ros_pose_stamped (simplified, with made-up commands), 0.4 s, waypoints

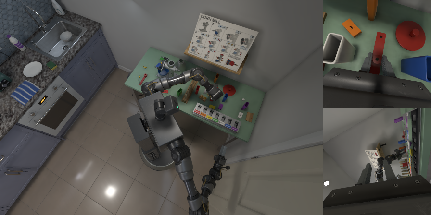R 412 -344 175, 70 67 25, 9 26 -96, 34. L 656 128 44, 46 35 -82, 61 -80 0, 28. Base. Camera -52 -353 1489, 12 36 -92, 91 -42 -5
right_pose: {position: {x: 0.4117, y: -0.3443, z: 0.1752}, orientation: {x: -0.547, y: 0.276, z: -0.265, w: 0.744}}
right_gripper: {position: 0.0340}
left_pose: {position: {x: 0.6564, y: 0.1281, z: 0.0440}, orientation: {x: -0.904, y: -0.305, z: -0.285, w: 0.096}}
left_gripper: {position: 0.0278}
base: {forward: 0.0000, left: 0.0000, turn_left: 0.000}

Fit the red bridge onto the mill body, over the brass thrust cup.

right_pose: {position: {x: 0.4104, y: -0.3442, z: 0.1759}, orientation: {x: -0.547, y: 0.276, z: -0.266, w: 0.744}}
left_pose: {position: {x: 0.5511, y: 0.1081, z: 0.1767}, orientation: {x: -0.932, y: -0.315, z: -0.170, w: 0.054}}
left_gripper: {position: 0.0000}
base: {forward: 0.0001, left: 0.0000, turn_left: 0.000}
